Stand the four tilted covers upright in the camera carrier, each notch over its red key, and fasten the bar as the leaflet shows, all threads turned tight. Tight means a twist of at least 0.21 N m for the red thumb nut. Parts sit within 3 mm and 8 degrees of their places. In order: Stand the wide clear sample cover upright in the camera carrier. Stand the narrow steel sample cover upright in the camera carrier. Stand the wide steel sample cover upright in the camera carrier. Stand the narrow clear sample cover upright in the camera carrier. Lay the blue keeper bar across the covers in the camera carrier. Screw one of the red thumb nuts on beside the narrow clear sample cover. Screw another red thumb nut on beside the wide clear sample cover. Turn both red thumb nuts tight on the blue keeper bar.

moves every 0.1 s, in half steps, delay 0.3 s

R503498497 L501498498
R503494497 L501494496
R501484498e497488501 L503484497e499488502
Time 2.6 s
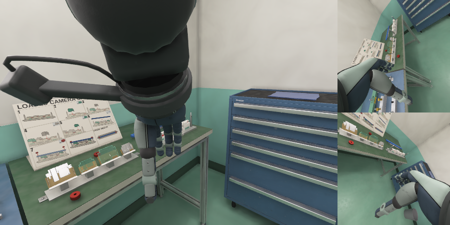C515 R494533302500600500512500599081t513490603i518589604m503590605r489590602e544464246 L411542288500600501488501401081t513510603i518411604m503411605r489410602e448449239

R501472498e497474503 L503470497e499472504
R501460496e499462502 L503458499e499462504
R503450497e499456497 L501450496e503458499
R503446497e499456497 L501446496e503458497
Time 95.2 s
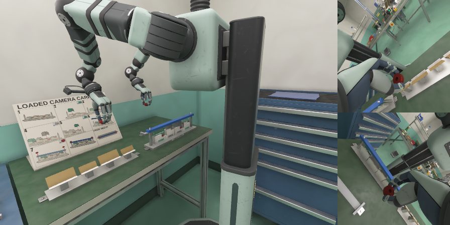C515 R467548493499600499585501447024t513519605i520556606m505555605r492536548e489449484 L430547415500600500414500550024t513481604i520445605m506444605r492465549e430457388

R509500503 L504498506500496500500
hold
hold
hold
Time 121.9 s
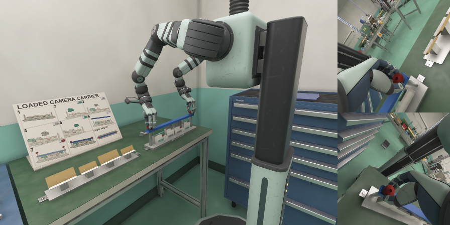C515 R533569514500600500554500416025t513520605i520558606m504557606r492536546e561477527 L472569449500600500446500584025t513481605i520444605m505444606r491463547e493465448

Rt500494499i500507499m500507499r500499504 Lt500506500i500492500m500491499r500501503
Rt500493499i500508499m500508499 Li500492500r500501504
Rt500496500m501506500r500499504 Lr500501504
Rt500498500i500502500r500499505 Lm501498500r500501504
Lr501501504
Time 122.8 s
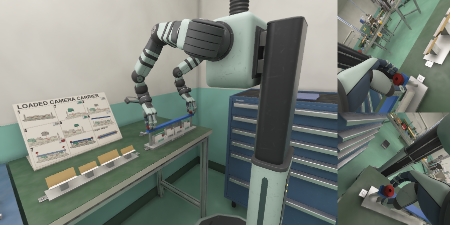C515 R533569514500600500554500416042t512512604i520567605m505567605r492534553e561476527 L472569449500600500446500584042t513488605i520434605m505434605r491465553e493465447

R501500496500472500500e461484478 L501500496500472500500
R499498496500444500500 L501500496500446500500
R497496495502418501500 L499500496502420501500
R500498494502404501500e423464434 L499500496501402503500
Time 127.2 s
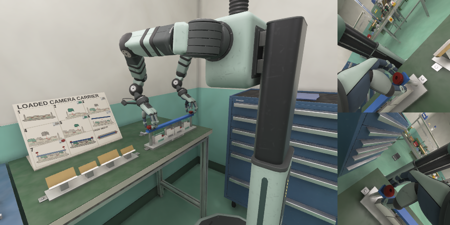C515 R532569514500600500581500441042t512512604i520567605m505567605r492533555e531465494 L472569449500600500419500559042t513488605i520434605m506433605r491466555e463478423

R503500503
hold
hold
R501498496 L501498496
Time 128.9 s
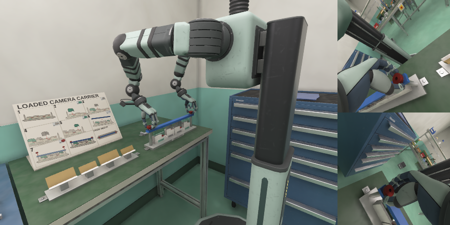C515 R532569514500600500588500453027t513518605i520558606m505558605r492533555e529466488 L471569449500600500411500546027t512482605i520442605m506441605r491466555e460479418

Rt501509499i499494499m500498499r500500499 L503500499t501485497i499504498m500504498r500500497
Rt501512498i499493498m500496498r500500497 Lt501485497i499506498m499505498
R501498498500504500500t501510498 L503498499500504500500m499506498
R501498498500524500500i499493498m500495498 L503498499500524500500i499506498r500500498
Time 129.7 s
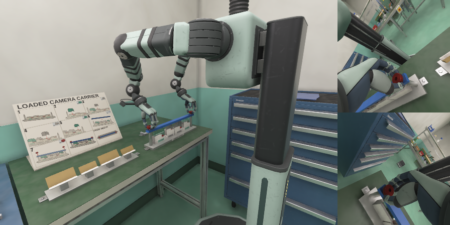C515 R532569514500600500585500447023t513520604i520557606m506555605r492533553e530466491 L471569449500600500415500553023t513480605i520444605m505443605r491466552e461479420

R503498499502606501500t503510498r500500498 L503498497500606500500r500499498
R503498499500606500500t504512498m499494498 L501498496500606500500
R503496497500604500500t504513497i498492498r500501498e582480557 L502498494500604500500t499486496r500499498
R503496497500604500500t504513497 L502498494500604500500
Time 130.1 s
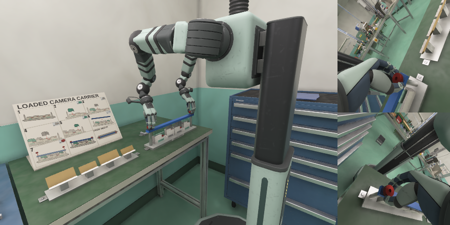C515 R532569514500600500544500410023t511520604i521556605m506555605r492533551e543463510 L471569449500600500456500590023t513480605i520444605m505444605r491466550e473473435

R501498496500606500500 L500498494500604500500
R502498494502606501500t505513497r500501499 L500498494501604498500e523476508
R502496494502604501500 L501500492501606498500t498486496e503482497
R502498494500604500500 L501500492501606498500e487494489
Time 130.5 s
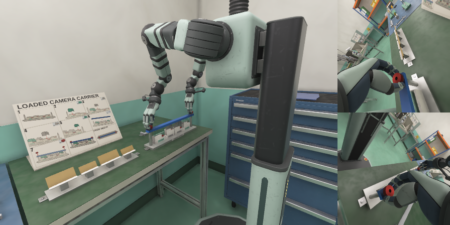C515 R532569514500600500457500410023t511520604i520556605m505554605r492534548e560458522 L472569449500600500543500590023t514480605i520444605m505444605r491464547e484465443

R503498492500604500500 L500498494501604498500e484492486
R501498492501606498500r499501499 L500500494501604498500
R501498492501602498500 L503500492501602498500t497487497
R501498490500582500500e468500489 L503498492501582498500
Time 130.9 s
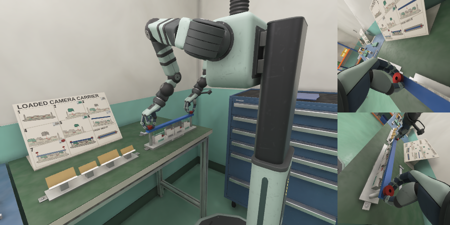C515 R532569515500600500405500468023t511520604i520556605m505554605r492535547e572455527 L472569449500600500595500532023t514479604i520444605m505444605r491464547e486461443

R501498490500560500500e460498482 L501500492501558498500
R501498490501548498500e441492468 L503500492501548498500
R501498490501546498500 L503500492501548496500
R501498490501548498500 L503500492501548496500
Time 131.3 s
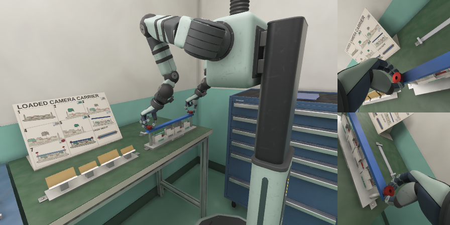C515 R533569515500600500408500539023t511520604i520556605m505554605r491536547e570455526 L472569449499600499592500462023t513479604i520443605m505443605r491464547e481457438

R501498490501548498500 L504500493501548496500t497489497i499509498
R501498490503548499500 L504500493501548496500
R501498492503548499500 L504500495503548497500
R501498492503552499500 L504500495503552497500t499490497m501508497
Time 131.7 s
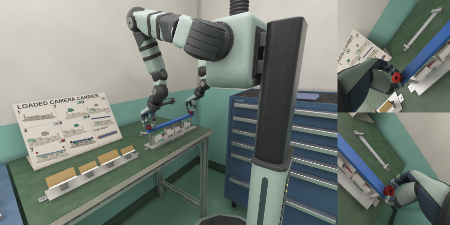C515 R533569515500600499428500569023t511520604i520556605m505554605r491536547e556454518 L472569449499600499573500431023t513478604i520443605m505443605r491464547e471455425

R501498492501568498500 L504498495501568496500
R499498491501582498500 L504498495501582496500
R499498491503592499500e478516478 L503498497503594497500t502489497
R498498493502600501500e489518494 L503498497501602498500
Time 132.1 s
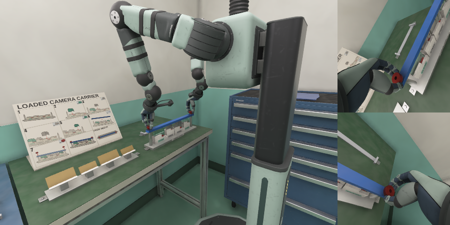C515 R533569515500600500458500591023t511520604i520556606m505555605r491536547e541457505 L472569449499600499543500410023t510478604i521443605m505442605r491464547e461455410

R498498493500604500500 L501498496501606498500
R498498493500604500500t506512497i499490497 L501498496501606496500
R497498495500606500500 L501498496501606496500t503488497
R497498495498606499500 L501496496501604498500
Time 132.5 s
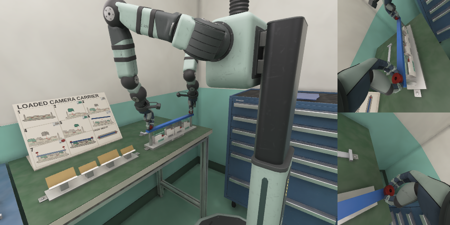C515 R533569515500600500525500597023t511521604i520557606m505556605r491536547e537460500 L472569449499600499476499403023t510478604i521444605m506442605r491464547e459456405

R497496495498604499500 L502496494498604499500
R499496497500604500500t503511497i498489497 L501496496498604499500
R499496497500606500500 L501496496498604499500t504488497
R499496497500606500500e530522537 L502496494500604500500
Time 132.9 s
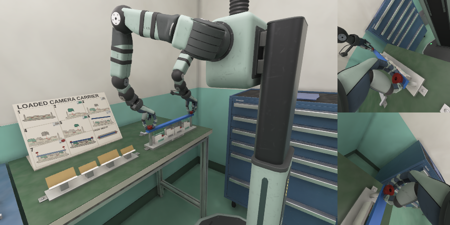C515 R533569514500600500587500550023t513521604i521557606m505555605r491536547e538465505 L471569449500600501413500450023t510479604i521445605m506442605r491464547e463458416

R499496497500606500500 L502496494501604498500
R501496498499602502500 L502496494499602497500
R501496498499588502500t501511497 L501496496498588499500
R501496498498568499500 L501496496499564502500
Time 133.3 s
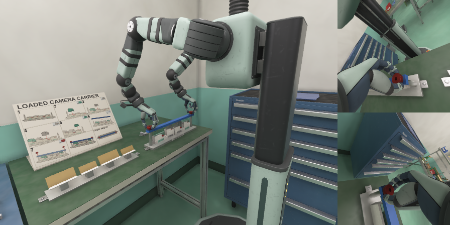C515 R533569514500600501596500473023t514521604i520558606m505555605r491536547e544470513 L472569449499600500404499527023t511479604i521445605m506443605r491464547e474462433

R501494496500540500500 L500496494500532500500
R499494496500516500500
R499496496 Lt500487497i498505498m500504498
Lt500486497i498506499m499505498
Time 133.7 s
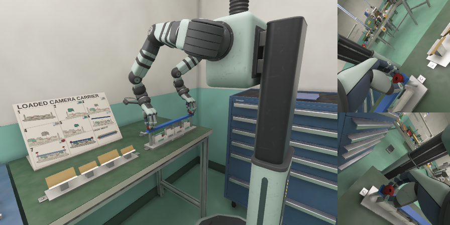C515 R532569514500600500559500419023t513521604i520557606m505555605r491536547e559476526 L472569449499600500440500580023t513480604i520445605m506444605r491464547e491466447

Rt502510498i499491498m500495498 Lt500488498i499505499m500504499
Rt501504499i499496499m500498499 Lt500495499i500502499m500502499
Rt500499500i500501500m500501500 Lt501500500i501500500m501500500
Lt501500500i501499500m500499500
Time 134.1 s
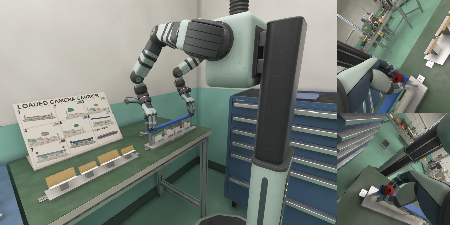C515 R532569514500600500553500415023t513520604i520557606m505555605r491536547e561477527 L472569449500600500443500582024t513481605i519445605m505444605r491464547e492466447

Rt500499500i500501500m500501500 Lt501500500
Rt500499500 Lt500500499i500499500m500499500
Rt500498500i500502500m500502500 Lt500502500i500497500m500497500
Rt500494500i500506500m500507500r500499502 Lt500505499i500492500m500494500r500501502
Rt500493500i500508500m500510500r500498505 Lt500507500i500491500m500492500r500501504
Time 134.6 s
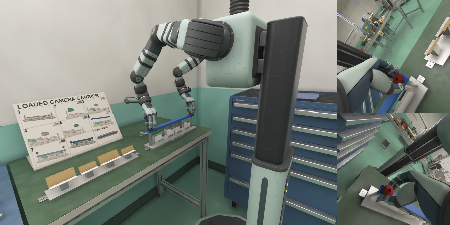C515 R532569514500600500553500415027t513519604i520559606m505557606r491536547e561476527 L472569449500600499443500582027t513483605i520444605m506443605r491464547e492466447

Rt500495500i500506499r501498506 Lt500504500i500493500r500502505
Rr501499505 Lm500496500r500501505
Rr500500504 Lr500500504
Rr500500503
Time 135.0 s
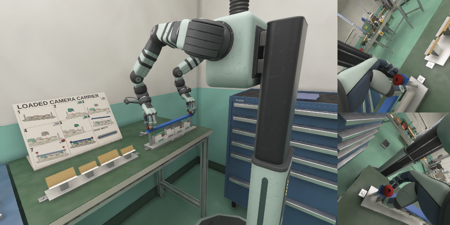C515 R532569514500600500553500415039t512513604i520565606m505564606r491535550e561476527 L472569449500600499443500582039t513488604i520436605m506436605r491465550e492466447

Ri499500500e497512501 Li499499500r500500502
Re500520500
hold
R501498498500482500500 L501498498500484500500
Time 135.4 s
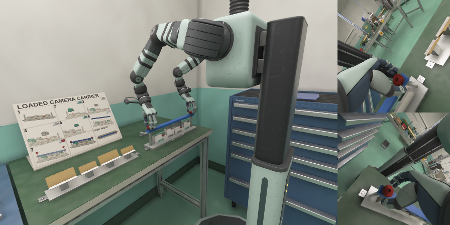C515 R532569514500600500554500416043t512512604i520567605m505567606r492534555e561476527 L472569449500600500443500582042t513489605i520434605m506434605r491466554e492466447

R501498496500458500500 L501498498501460503500
R500498494502432501500e427464448 L499500496501432503500
R499498496502410501500 L500500494500408500500
R499498496502398501500 L499500496502398501500
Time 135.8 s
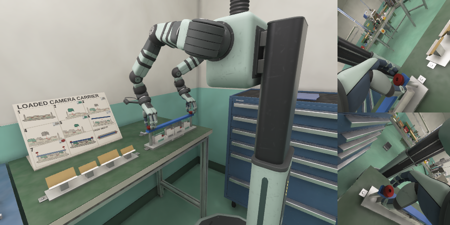C515 R533569514500600500562500421043t512512604i520567605m505567606r492534555e560478526 L472569449500600499436500576043t513489605i519434605m506433605r491466555e491465446

R502498494500396500500 L503498497502396501500
R505498497500396500500 L506498500500396500500
R506498500502396501500 L506498502500396500500
R506500502502396501500 L504498501499396502500
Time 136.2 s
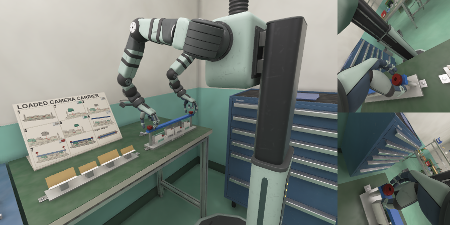C515 R532569514500600500595500469043t512512604i520567605m505567606r492534555e545471514 L471569449499600500404499527043t513489605i519434605m506433605r491466555e474462433

R504500501500396500500e484478467 L504498499499396502500
R503500499500396500500 L504498499501396503500
R502498501500396500500 L502498501501396503500
R502498501499396502500 L502498501499396502500e485498457
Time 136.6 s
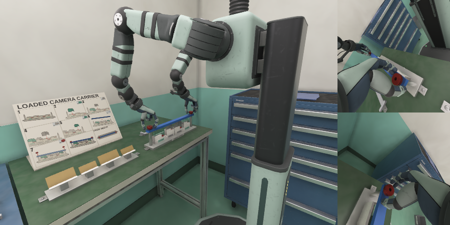C515 R532569514500600500584500555043t512512604i520567605m505567606r492534555e537463502 L472569449500600499419499442043t513489605i519434605m506433605r491466555e464458417

R502500501499396502500 L502500501499396502500
R502500501499402502500e509492510 L502500501499404502500
R502500501499412502500 L502500501499412502500
R501500503499422502500 L502500501499420502500e513500538
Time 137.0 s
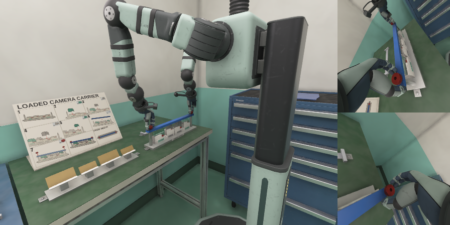C515 R532569514501600500520500598043t512512604i520567605m505567606r492534555e535458497 L472569448500600499485499401043t513489605i519434605m506433605r491466555e459455405

R502500501499436502500 L502498501499434502500
R503500499499446502500 L500498500499448502500e532496561
R503498499500450500500 L500500500499452502500e538498568
R503498499500452500500 L501498498499452502500
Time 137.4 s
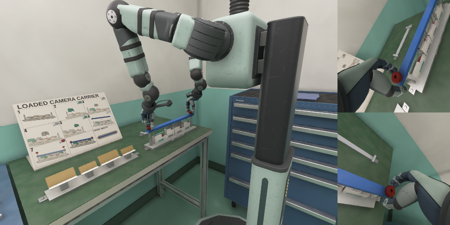C515 R532569514501600500457500590043t512512604i520567605m505567606r492534555e539456501 L472569448501600500547499412043t513489605i519434605m506433605r491466555e460456408

R501498498499452502500 L501498498499450504500
R501498498499452502500 L500498500499450504500e550516572
R500498500500452500500 L500498500499452502500
R498498499500450500500 L499498497499452502500
